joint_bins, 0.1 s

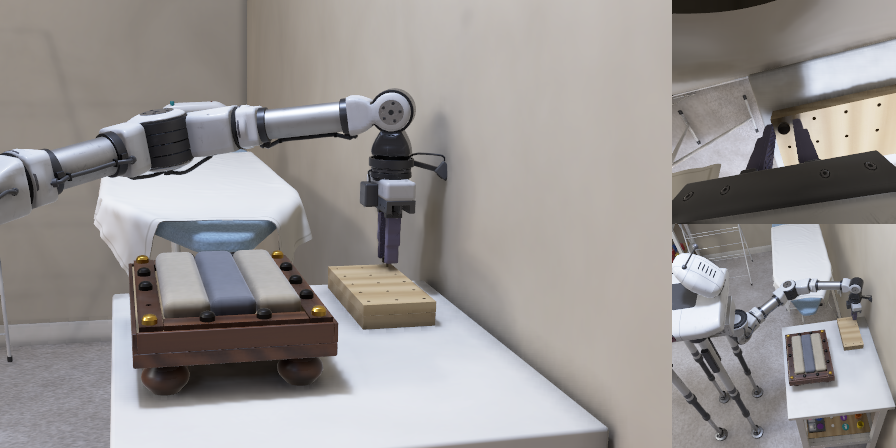R joints -42 99 85 63 84 98 157, 870 105 58, 0 0 -100, 0 -100 0, 25. Torso joints 487. Base. Camera 464 -1185 384, 24 95 -20, 97 -24 2

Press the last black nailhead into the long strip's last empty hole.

128 128 128 128 128 128 128 1 128 128 128 128
